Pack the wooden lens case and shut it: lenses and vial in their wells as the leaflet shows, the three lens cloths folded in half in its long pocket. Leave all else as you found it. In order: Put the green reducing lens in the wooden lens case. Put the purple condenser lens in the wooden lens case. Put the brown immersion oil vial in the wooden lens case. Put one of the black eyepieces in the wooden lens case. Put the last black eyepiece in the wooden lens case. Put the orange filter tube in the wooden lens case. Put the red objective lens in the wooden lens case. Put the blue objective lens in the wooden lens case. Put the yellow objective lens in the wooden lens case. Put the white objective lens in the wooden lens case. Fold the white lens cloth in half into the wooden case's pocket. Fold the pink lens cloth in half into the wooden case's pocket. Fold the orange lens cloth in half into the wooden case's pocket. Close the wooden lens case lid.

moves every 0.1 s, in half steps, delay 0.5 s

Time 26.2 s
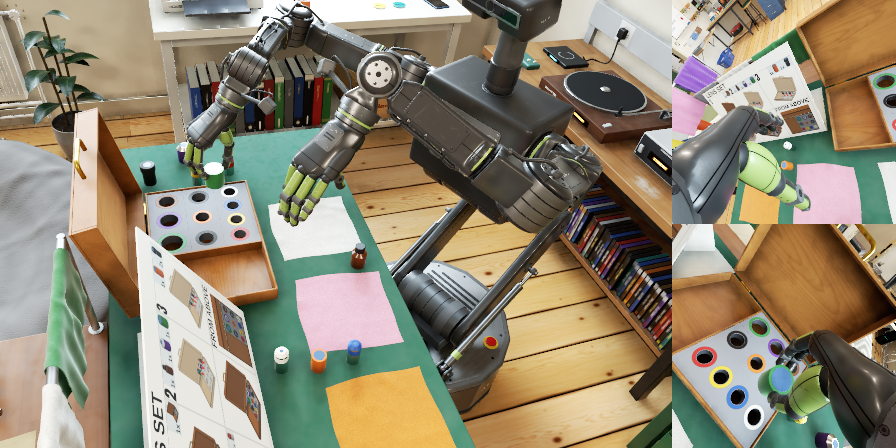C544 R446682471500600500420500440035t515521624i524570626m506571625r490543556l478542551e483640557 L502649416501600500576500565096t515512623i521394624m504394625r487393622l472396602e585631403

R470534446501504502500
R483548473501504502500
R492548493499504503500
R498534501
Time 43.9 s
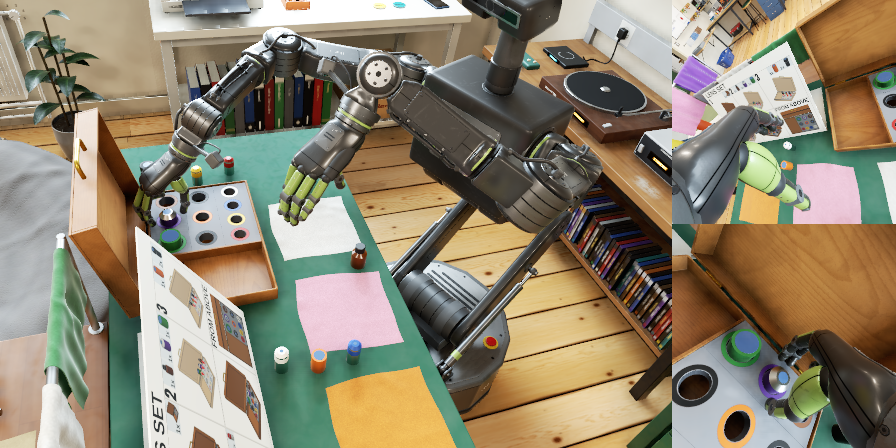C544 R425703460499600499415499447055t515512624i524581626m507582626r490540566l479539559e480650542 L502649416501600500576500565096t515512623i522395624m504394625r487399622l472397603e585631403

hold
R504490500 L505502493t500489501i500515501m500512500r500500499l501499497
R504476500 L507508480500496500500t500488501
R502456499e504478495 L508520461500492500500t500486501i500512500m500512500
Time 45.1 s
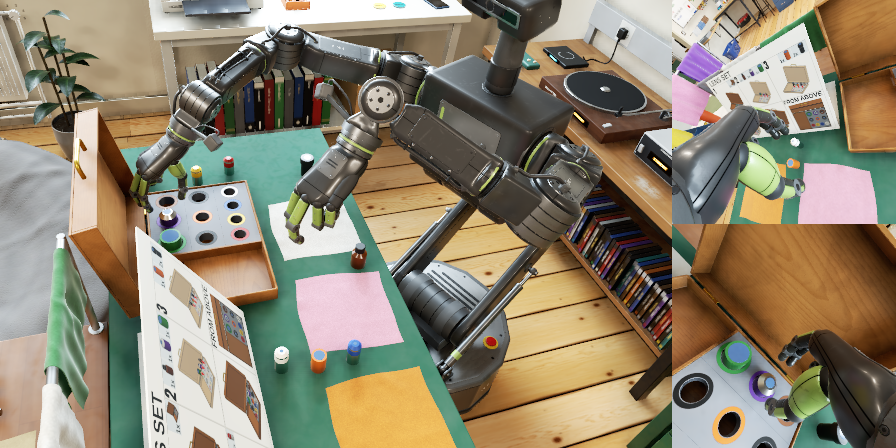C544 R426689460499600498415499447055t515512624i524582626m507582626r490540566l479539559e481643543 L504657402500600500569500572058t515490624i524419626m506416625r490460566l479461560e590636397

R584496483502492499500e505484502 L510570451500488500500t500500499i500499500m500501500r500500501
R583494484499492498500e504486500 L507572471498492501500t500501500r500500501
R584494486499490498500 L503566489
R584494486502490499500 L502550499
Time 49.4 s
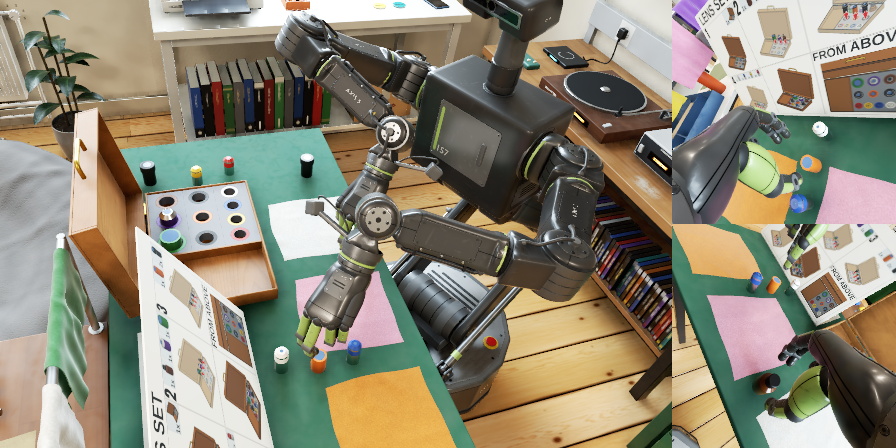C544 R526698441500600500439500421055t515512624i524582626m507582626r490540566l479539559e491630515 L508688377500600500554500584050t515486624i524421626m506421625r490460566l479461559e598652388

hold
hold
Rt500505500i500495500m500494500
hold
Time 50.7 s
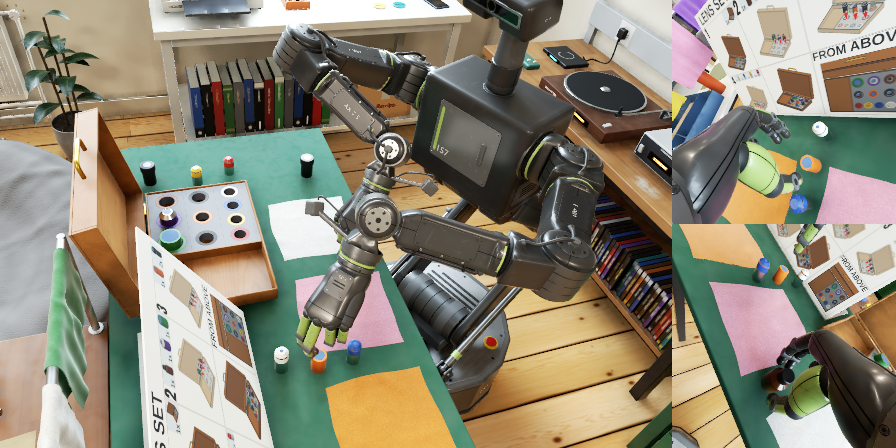C544 R526705440500600500439500421037t515519625i524572626m507571626r490540566l479539559e491633513 L508689377500600500554500584050t515486624i524421626m506421625r490460566l479461559e598652388

Rt501507499i499497499m499496498r500500499l500500499
Rt501513497i499495498m499494497r500500497l500500497
Rt502517496i499493498m499493497
Rt501515496m500493497r500500497l501500497
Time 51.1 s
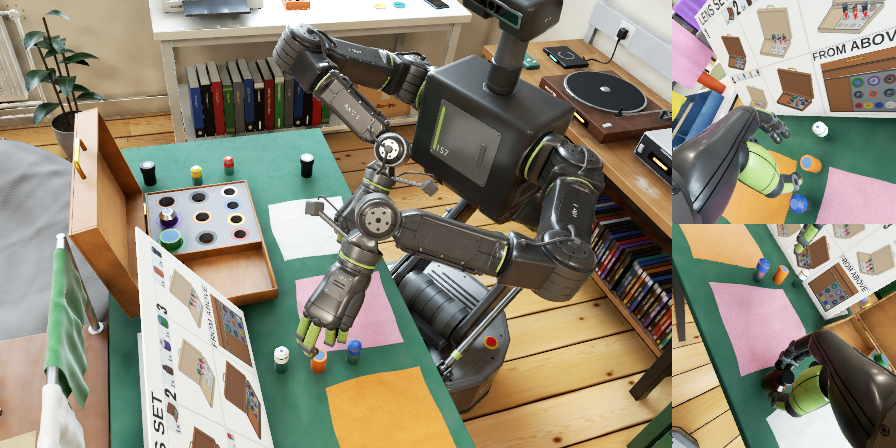C544 R526705440500600500439500421028t515523625i524565626m507565626r490540566l479539559e491633513 L508689377500600500554500584050t515486624i524421626m506421625r490460566l479461559e598652388

Rt501515496i499492498m500492497r500500497l501501498
Rl501501498
Rr500500497l500500498
hold
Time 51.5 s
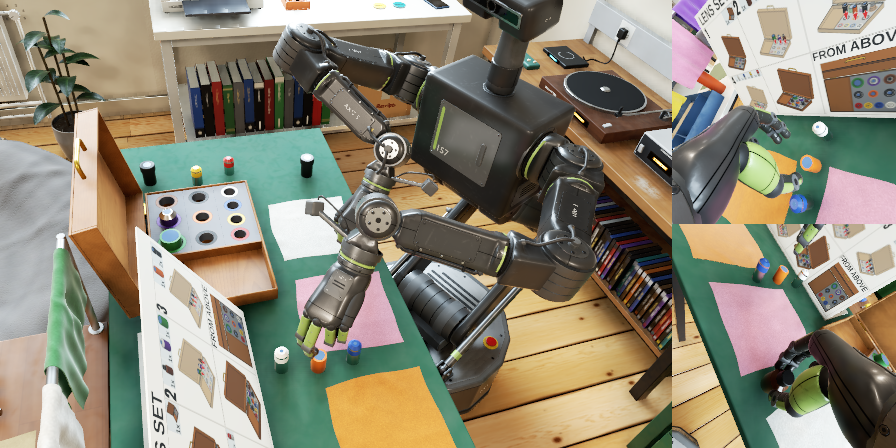C544 R526705440500600500439500421025t515524624i524565625m506564626r490540564l479539557e491633513 L508689377500600500554500584050t515486624i524421626m506421625r490460566l479461559e598652388

R501490502r500501497l500500498
R501476502
R499454503
R499432503r500501498l500501499
R489422504500502500500e509460529
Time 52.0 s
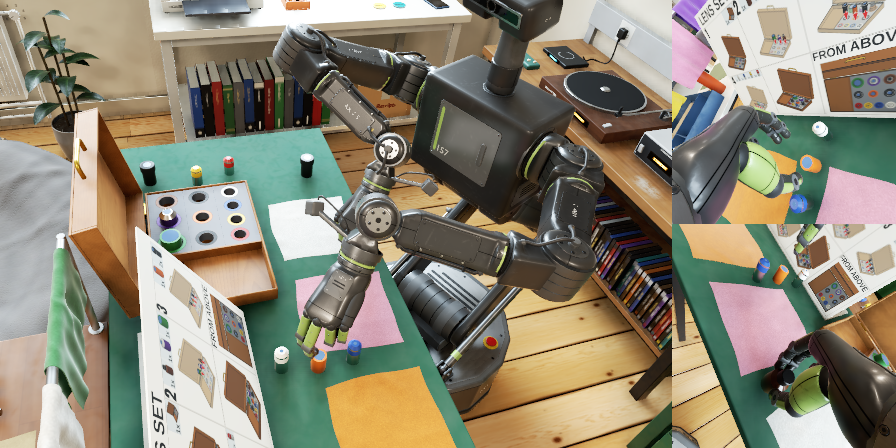C544 R526705440500600500439500421025t515525624i524564626m506564626r490540560l479540554e491633513 L508689377500600500554500584050t515486624i524421626m506421625r490460566l479461559e598652388

R473422508500508500500
R451438515500512500500t500515497r499501499l500501499
R429466525500514500500
R418488529500514500500
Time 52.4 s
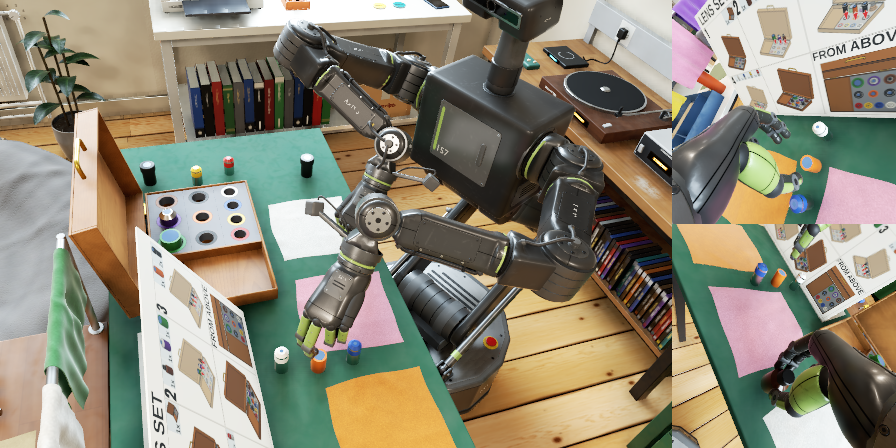C544 R526698441500600500439500421025t515525624i524564626m506564626r490541558l479540552e492629516 L508689377500600500554500584050t515486624i524421626m506421625r490460566l479461559e598652388

R413498530500514500500
R413500530501514502500e483516553
R415500529501514502500e488514548
R415498529500514500500e488516545
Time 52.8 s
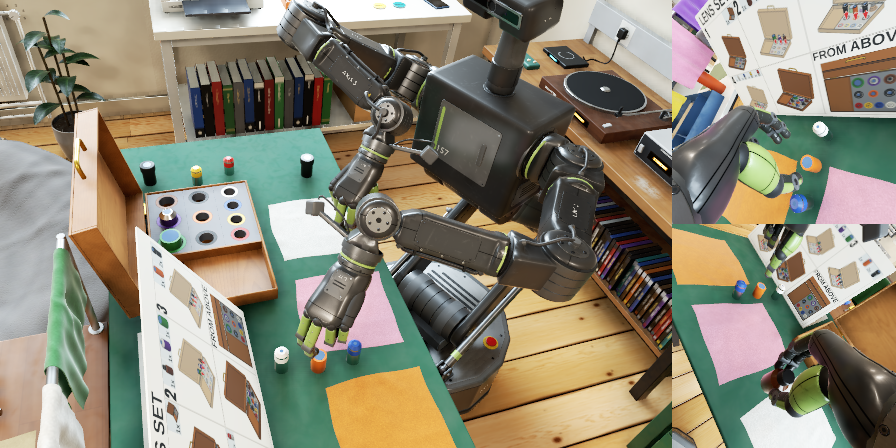C544 R519684443500600500434500425025t515525624i524564625m506564626r490542556l478541551e491624526 L508689377499600500554500584050t515486624i524421626m506421625r490460566l479461559e598652388

R415498529500514500500e489518543
R415500529501514502500e492516539
R415500529501514502500e493516533
R415498529500514500500e494516531
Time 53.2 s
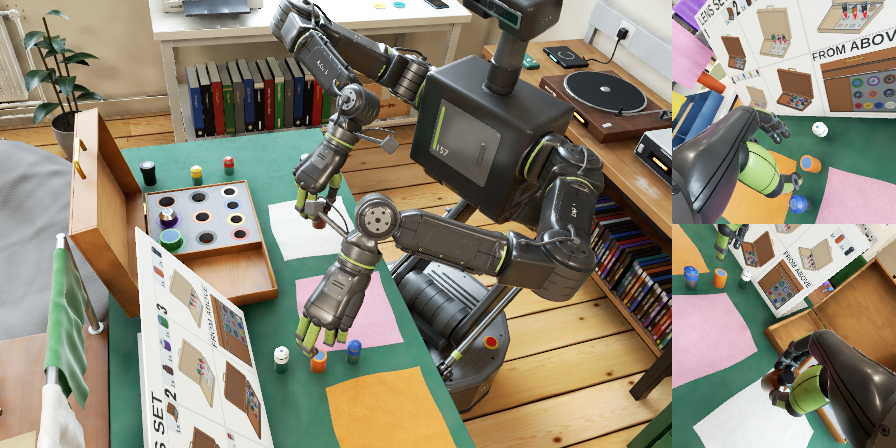C544 R500684449500600500426500432025t514524624i524564625m506564626r490542556l478542551e487628537 L508689377500600500554500584050t515486624i524421626m506421625r490460566l479461559e598652388

R415498529498514501500e495516528
R415500529499514503500e496516523
R415500529501514502500e496514518
R415498529501514502500e496514509
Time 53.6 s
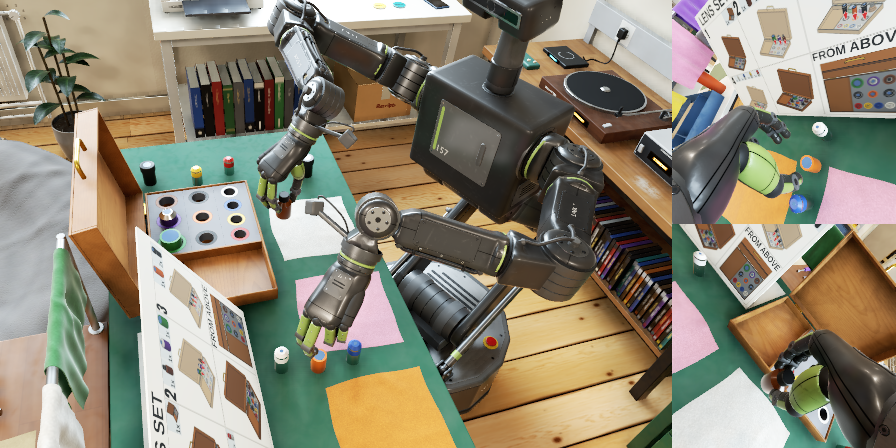C544 R482684455500600500420501440025t514524624i524564625m506564626r490542556l478542551e485631546 L508689377500600500554500584050t515486624i524421626m506421625r490460566l479461559e598652388

R415496529498514501500e496512509
R417500528500514500500e497510504
R415498529501516502500
R417498528501512502500
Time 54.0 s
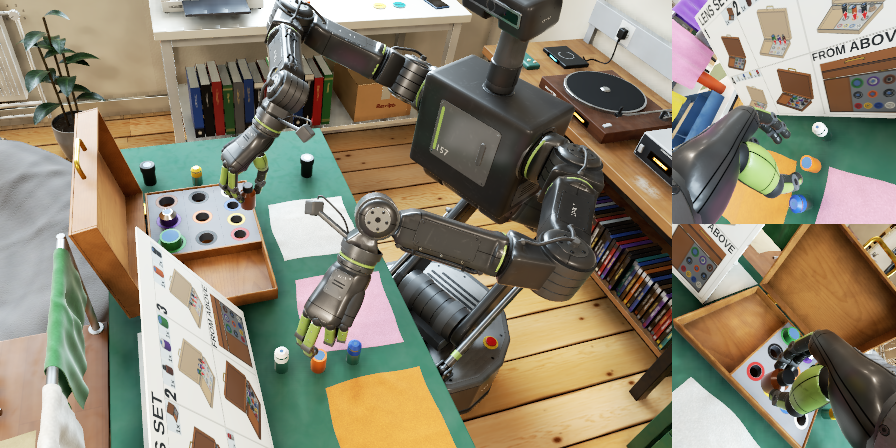C544 R463684461500600500414501449025t514524624i524564625m506564626r490542556l478542551e484635551 L508689377500600500554500584050t515486624i524421626m506421625r490460566l479461559e598652388

R417498528499506503500t502515496r500501500
R420506528
R422518529
R441534521
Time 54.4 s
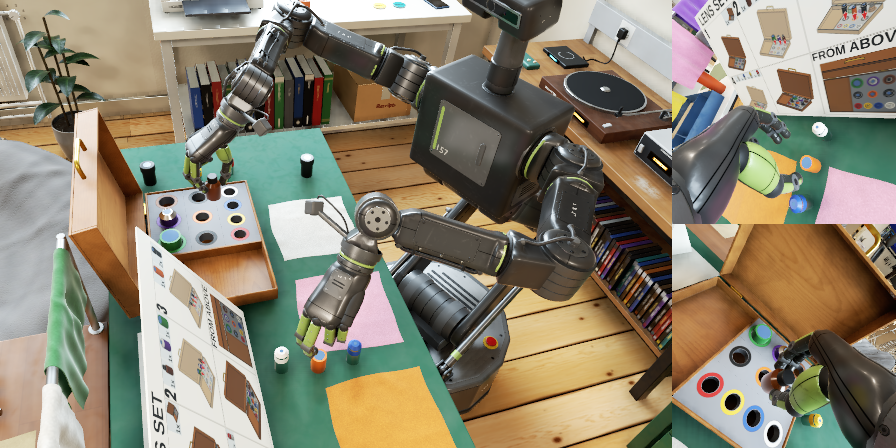C544 R444685467501600501409501458025t514524624i524564625m506564626r490542556l478542551e483637552 L508689377500600500554500584050t515486624i524421626m506421625r490460566l479461559e598652388

R471546509e494520494
R495546503e496512497
R503534501
R504518500
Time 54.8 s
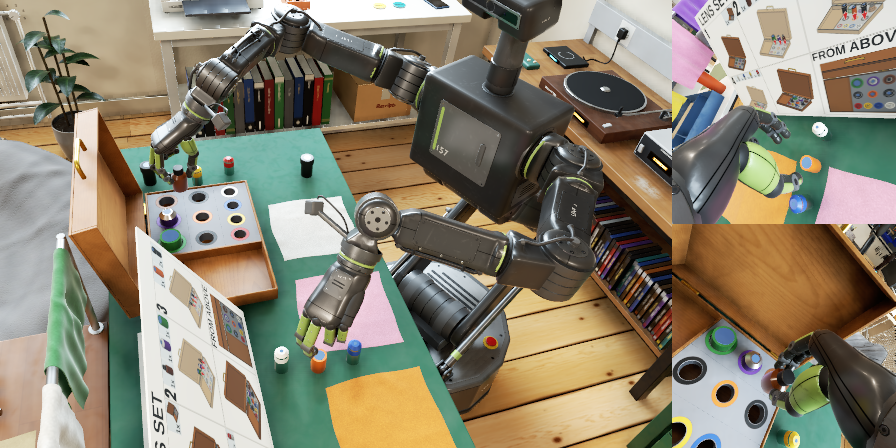C544 R426686473501600501408501462025t515525624i524564626m506564626r490543556l478542551e482641551 L508689377500600500554500584050t515486624i524421626m506421625r490460566l479461559e598652388

hold
R503498501
hold
hold
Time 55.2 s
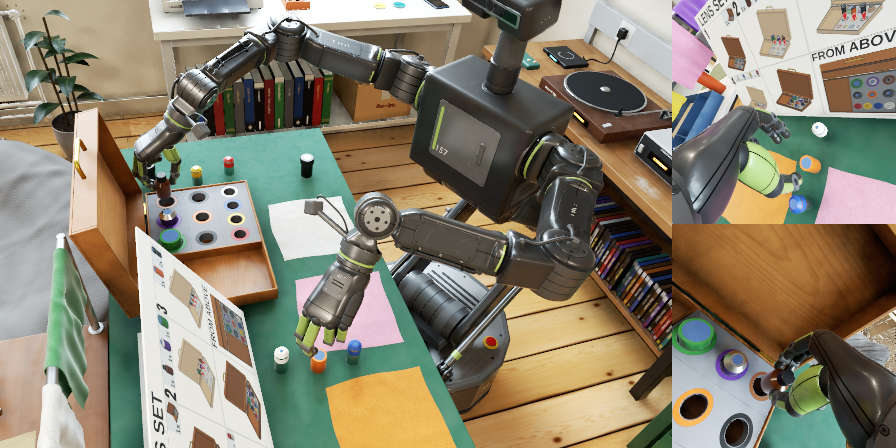C544 R420695475500600501408501462025t515525624i524564626m506564626r490543556l478542551e481645551 L508689377500600500554500584050t515486624i524421626m506421625r490460566l479461559e598652388

hold
hold
R504496498
hold
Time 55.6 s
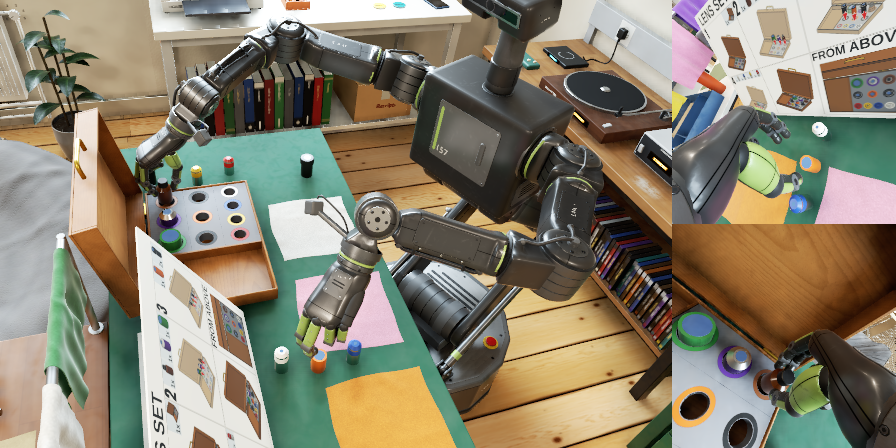C544 R420697475500600500408500462025t515525624i524564626m506564626r490543556l478542551e481645551 L508689377500600500554500584050t515486624i524421626m506421625r490460566l479461559e598652388

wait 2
R504500500
R504504498
R504506498
R502506499
R503506501
R503508501
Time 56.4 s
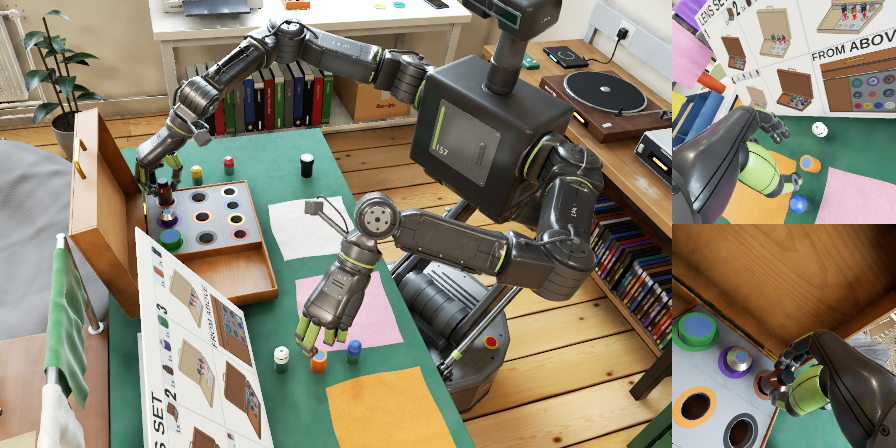C544 R420697475500600500408500462025t515525624i524564626m506564626r490543556l478542551e481645551 L508689377500600500554500584050t515486624i524421626m506421625r490460566l479461559e598652388

R503510501
R503512501
R503510501
R503506501
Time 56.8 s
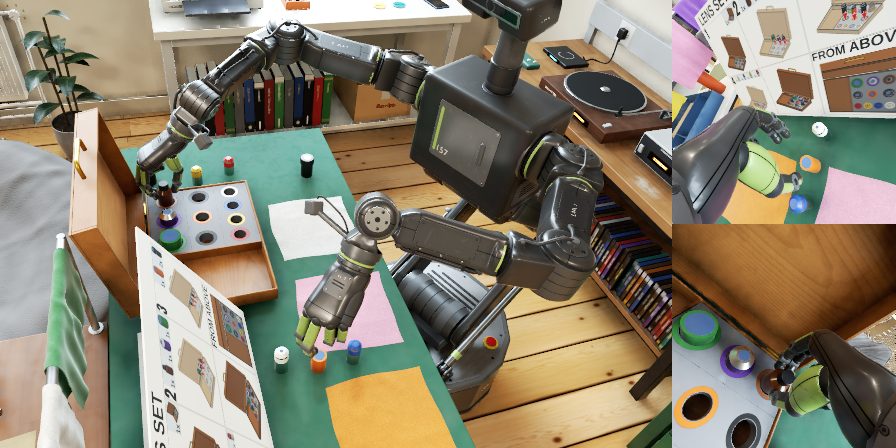C544 R420699474500600500408500462025t515525624i524564626m506564626r490543556l478542551e481646550 L508689377500600500554500584050t515486624i524421626m506421625r490460566l479461559e598652388

R503502501
R503500501i498491497
hold
hold
